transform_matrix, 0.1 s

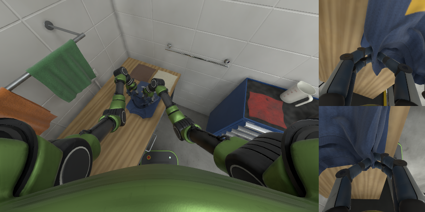R 562 94 963, -13 6 -99, -30 -96 -2, 2, tips 0 -9 143, 12 9 145, -12 11 146. L 629 244 962, -7 17 -98, -16 -97 -16, 5, tips 0 19 144, 12 -5 146, -12 -2 146. Base. Head 0 62. Camera 100 1 1749, 47 0 -88, 0 -100 0
right matrix: 0.947 -0.296 -0.129 0.562 -0.290 -0.955 0.063 0.094 -0.142 -0.022 -0.990 0.963; gripper: 0.002; thumb: 0.000 -0.009 0.143; index: 0.012 0.009 0.145; middle: -0.012 0.011 0.146
left matrix: 0.985 -0.159 -0.075 0.629 -0.144 -0.975 0.170 0.244 -0.100 -0.157 -0.983 0.962; gripper: 0.005; thumb: 0.000 0.019 0.144; index: 0.012 -0.005 0.146; middle: -0.012 -0.002 0.146
base: 0.000 0.000 0.000
head: 0.001 1.081

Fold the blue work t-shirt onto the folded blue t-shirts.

right matrix: 0.939 -0.297 -0.173 0.543 -0.287 -0.955 0.079 0.102 -0.189 -0.024 -0.982 0.944; gripper: 0.000; thumb: 0.000 0.003 0.137; index: 0.012 -0.002 0.140; middle: -0.012 -0.003 0.140
left matrix: 0.978 -0.168 -0.127 0.609 -0.142 -0.972 0.187 0.253 -0.155 -0.165 -0.974 0.944; gripper: 0.000; thumb: 0.000 0.003 0.138; index: 0.012 0.009 0.139; middle: -0.012 0.010 0.140
